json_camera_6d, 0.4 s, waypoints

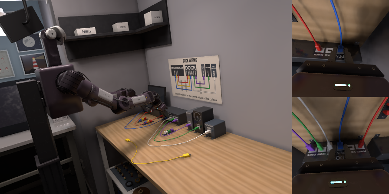R 159 148 1531, 54 73 41, -50 -12 86, 23. L -10 110 1823, 58 70 43, -49 -12 86, 23. Base. Camera 554, -15 -96 -22
{"right": {"position": [0.159, 0.148, 1.531], "rotation": [-0.679, 0.669, -0.301, -0.496, -0.116, 0.861], "gripper": 0.023}, "left": {"position": [-0.010, 0.110, 1.823], "rotation": [-0.652, 0.706, -0.277, -0.495, -0.118, 0.861], "gripper": 0.023}, "base": [0.000, 0.000, 0.000]}

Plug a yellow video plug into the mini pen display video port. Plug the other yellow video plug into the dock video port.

{"right": {"position": [0.088, 0.124, 1.488], "rotation": [-0.681, 0.671, -0.294, -0.490, -0.118, 0.864], "gripper": 0.023}, "left": {"position": [-0.080, 0.085, 1.780], "rotation": [-0.650, 0.707, -0.278, -0.496, -0.119, 0.860], "gripper": 0.023}, "base": [0.000, 0.000, 0.001]}
